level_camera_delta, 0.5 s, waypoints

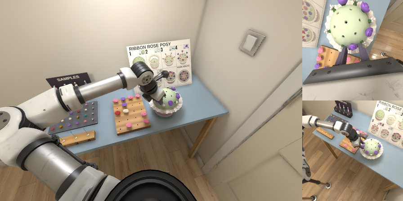R 31 458 437, 29 91 30, 73 0 -68, 33. Base. Camera 1376, 0 72 69, 100 0 0

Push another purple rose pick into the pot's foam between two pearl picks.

R445491512480509525502 B500500500
